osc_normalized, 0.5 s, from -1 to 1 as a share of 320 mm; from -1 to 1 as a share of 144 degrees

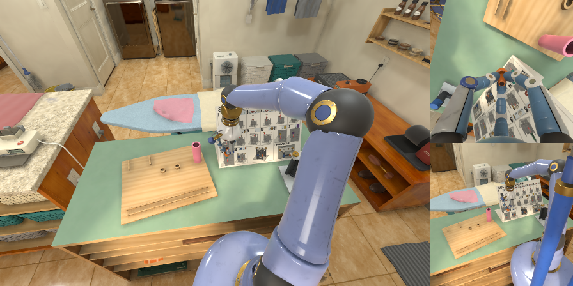R 521 21 180, 1 1 -100, 100 9 1, 7, tips 0 -11 146, 11 7 146, -9 5 146. Base. Camera 20 141 750, 69 -9 -72, -13 -99 0

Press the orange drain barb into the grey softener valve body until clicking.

[-0.127, -0.415, 0.027, 0.000, 0.000, 0.000, 1.00, 0.000, 0.000, 0.000, 0.001, -0.003, 0.001, 0.000, 0.000, 0.000, 0.000, 0.000, 0.000]
